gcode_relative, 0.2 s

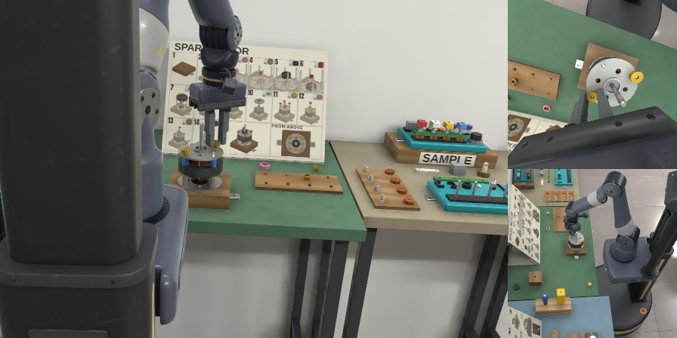R 358 -152 122, 0 0 -100, -52 85 0, 19. Base. Camera -681 -148 491, 92 -8 -38, -6 -100 7

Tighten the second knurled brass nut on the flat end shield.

G91 G1 X0.0 Y0.0 Z0.0 A0.0 B0.0 C0.0 S0.0
